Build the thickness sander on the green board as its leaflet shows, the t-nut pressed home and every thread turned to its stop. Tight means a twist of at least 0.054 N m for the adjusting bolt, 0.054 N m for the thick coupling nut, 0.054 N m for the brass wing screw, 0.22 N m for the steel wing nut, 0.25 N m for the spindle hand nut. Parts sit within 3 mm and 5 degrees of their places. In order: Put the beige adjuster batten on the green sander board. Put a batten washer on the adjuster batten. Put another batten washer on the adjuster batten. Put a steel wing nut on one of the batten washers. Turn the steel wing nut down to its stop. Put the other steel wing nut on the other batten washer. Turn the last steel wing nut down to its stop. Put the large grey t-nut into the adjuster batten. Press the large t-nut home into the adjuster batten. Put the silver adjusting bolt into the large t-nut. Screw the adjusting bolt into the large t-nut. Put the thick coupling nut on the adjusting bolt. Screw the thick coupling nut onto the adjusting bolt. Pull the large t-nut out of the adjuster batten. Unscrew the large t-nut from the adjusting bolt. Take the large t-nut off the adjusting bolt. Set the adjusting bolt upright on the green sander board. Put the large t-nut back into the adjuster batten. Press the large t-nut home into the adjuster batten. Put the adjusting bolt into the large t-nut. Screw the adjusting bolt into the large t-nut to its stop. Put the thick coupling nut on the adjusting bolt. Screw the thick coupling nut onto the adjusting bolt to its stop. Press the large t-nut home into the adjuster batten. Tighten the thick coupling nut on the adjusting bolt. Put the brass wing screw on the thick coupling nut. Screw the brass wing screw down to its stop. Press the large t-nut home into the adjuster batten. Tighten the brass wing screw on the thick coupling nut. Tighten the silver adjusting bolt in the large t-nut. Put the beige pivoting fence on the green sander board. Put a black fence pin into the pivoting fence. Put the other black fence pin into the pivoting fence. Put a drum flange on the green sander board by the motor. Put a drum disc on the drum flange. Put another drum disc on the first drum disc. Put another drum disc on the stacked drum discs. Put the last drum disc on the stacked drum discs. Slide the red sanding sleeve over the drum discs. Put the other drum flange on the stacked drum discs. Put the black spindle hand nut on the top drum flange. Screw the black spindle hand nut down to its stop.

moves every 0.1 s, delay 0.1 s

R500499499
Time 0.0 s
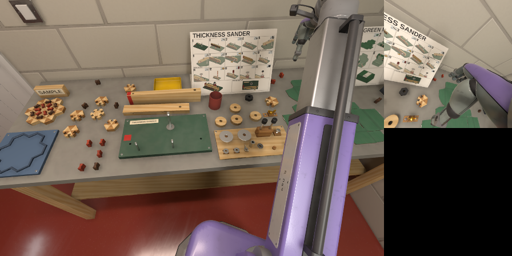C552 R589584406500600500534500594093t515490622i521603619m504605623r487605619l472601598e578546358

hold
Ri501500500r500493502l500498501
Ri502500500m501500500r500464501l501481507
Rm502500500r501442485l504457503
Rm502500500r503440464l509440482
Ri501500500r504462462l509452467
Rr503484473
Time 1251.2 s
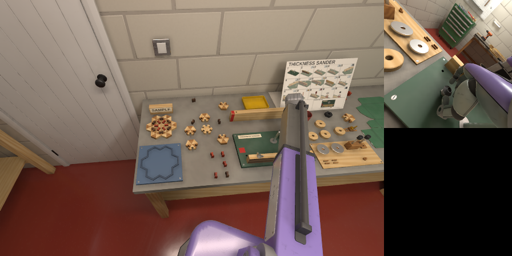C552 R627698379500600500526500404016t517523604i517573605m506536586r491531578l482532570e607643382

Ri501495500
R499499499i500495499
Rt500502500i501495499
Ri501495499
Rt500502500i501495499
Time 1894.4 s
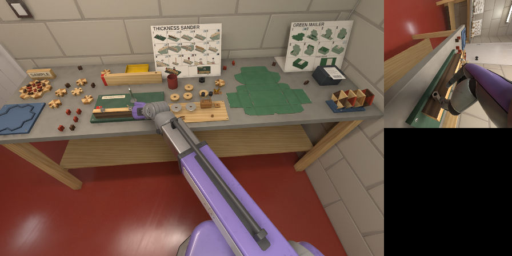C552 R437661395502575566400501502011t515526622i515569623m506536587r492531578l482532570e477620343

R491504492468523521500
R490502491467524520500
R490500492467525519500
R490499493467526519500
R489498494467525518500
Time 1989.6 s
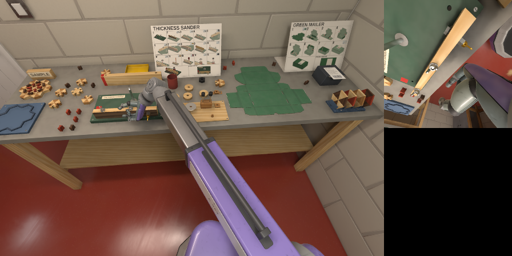C552 R413654393401515501514595474013t515525622i515570622m506536586r492531578l482532571e471619374

R503502503466521493500
R502503501471516494500
R501503500480511495500
hold
hold
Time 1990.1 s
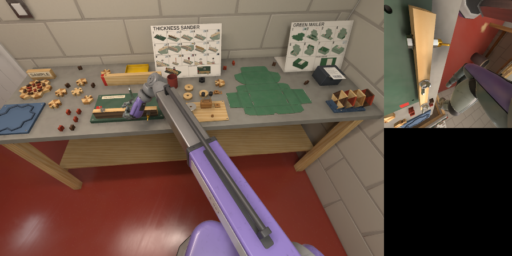C552 R414656395407531521506566425013t515525622i515570622m506536586r492531578l482532571e469619381

R501499499500500500500
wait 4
R501494499
R501490499
R501491499
hold
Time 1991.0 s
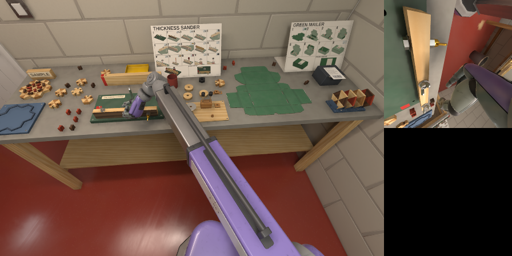C552 R414655395408532521505565424013t515525622i515570622m506536586r492531578l482532571e469618381

hold
hold
Rt500499501i500502501
Rt500492502i500510501
Rt500480502i500521499
Rt500471500i500527496
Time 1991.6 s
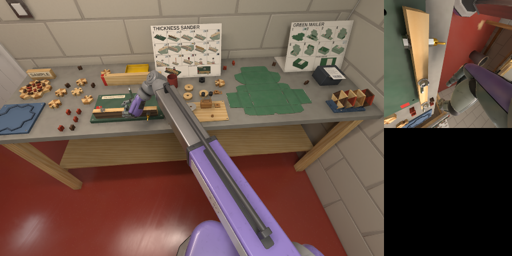C552 R414654395408532521505565424021t515520623i515577623m506536586r492531578l482532571e469617381

Rt500474498i501523495
hold
hold
hold
Rt500499500
R500497499
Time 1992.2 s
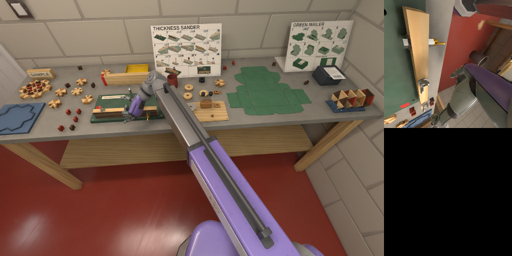C552 R414654395408532521505565424064t515491622i516604618m506536587r492531578l482532571e469617381

R500491499e499493501
R500483499e499485501
R501476500e499478501
R501471500e499473501
R501471499e499473501
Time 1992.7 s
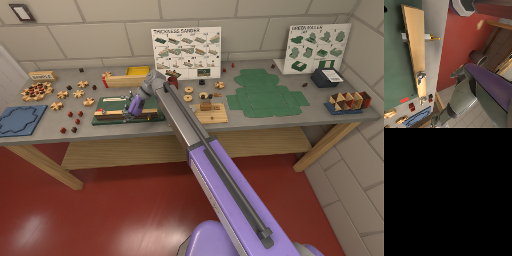C552 R414653396408532521505565424065t515490622i516604618m506536587r492531578l482532571e469617381

R501473499e500475500
R501476499e499478501
R501478500e500480502
R501480499e499482501
R500482499e499483500
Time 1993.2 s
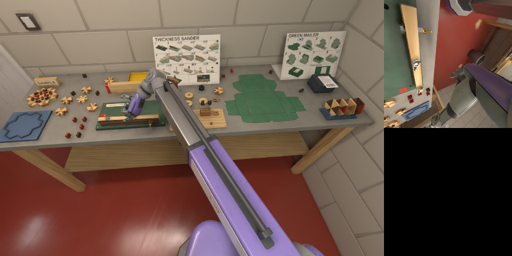C552 R414652396408532521505565424065t515490622i516604618m506536587r492531578l482532571e469616381

R500483499e499484501
R501487499e499488501
hold
R501498499
hold
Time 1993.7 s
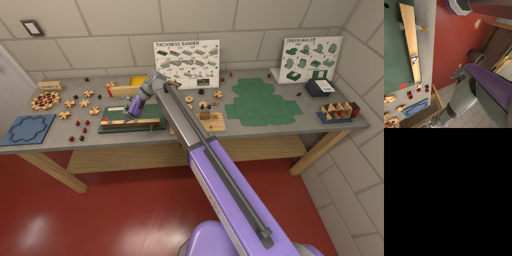C552 R414654395408532521505565424065t515490622i516604618m506536587r492531578l482532571e469617381

hold
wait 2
B500503500
B499508500
B499514500
B499519500
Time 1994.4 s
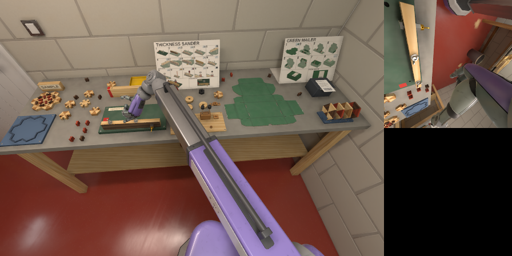C552 R413653395408532521505565424065t515490622i516604618m506536587r492531578l482532571e468616381

B498524500
B498528500
B497534500
B497538500
B497543500
